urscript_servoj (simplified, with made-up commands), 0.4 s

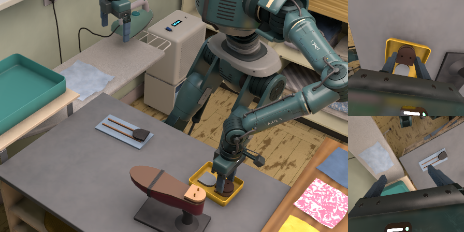R joints 89 52 -77 122 -84 101 -110, 375 -190 282, 0 0 -100, 0 100 0, 110. L joints 82 70 -116 105 77 -59 -40, 378 374 37, 0 1 -100, 98 19 0, 47. Torso joints 380. Camera 1206 1000 1132, -53 -56 -64, -76 65 6
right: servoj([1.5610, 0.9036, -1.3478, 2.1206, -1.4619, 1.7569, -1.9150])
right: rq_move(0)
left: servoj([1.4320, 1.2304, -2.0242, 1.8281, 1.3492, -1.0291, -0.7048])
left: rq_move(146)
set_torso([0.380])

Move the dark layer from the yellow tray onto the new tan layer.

left: servoj([1.5412, 1.2514, -1.9315, 1.8223, 1.4563, -1.2027, -0.7507])
left: rq_move(173)
